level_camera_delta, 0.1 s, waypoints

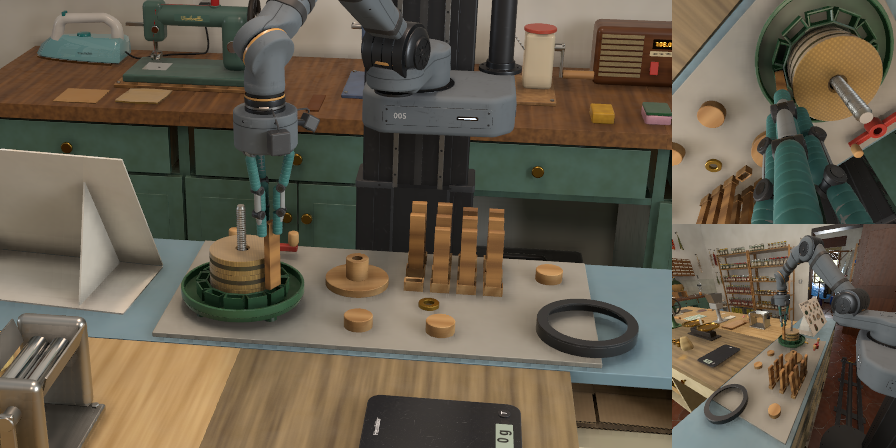R -105 723 1667, 1 100 0, -99 1 13, 14. Camera 894, 0 40 92, 100 -1 0

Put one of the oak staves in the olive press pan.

R500501501500500500494
